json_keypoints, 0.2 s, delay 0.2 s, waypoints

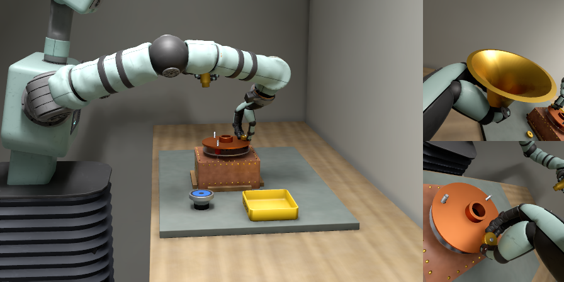R 571 -124 980, 1 -1 -100, -50 87 -1, 18, tips 13 26 103, 20 56 105, 5 58 105. L 499 304 1078, 0 -95 -31, -100 0 0, 28, tips 13 -18 104, 20 -58 105, 5 -60 105. Base. Camera 349 -1661 1363, 8 97 -25, 100 -9 -1
{"right": {"points": [570.0, -123.4, 1100.0, 580.3, -140.9, 980.2, 561.4, -107.7, 979.8], "thumb": [12.5, 26.1, 103.3], "index": [20.0, 55.9, 104.5], "middle": [5.5, 57.9, 104.9]}, "left": {"points": [498.7, 418.1, 1115.0, 475.2, 303.9, 1077.9, 523.0, 304.0, 1078.0], "thumb": [13.2, -18.5, 104.3], "index": [20.0, -58.3, 105.3], "middle": [5.3, -59.6, 105.0]}, "base": [0.0, 0.0, 0.000]}

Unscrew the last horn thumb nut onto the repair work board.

{"right": {"points": [569.2, -123.5, 1099.7, 579.3, -130.7, 979.8, 559.1, -117.9, 979.7], "thumb": [14.0, 40.9, 98.4], "index": [19.0, 48.7, 102.6], "middle": [5.4, 48.3, 101.3]}, "left": {"points": [498.4, 418.0, 1115.4, 482.2, 303.9, 1078.2, 515.1, 303.9, 1078.3], "thumb": [13.2, -31.5, 101.3], "index": [19.5, -51.3, 104.2], "middle": [6.0, -53.7, 104.0]}, "base": [-0.2, 0.1, 0.000]}
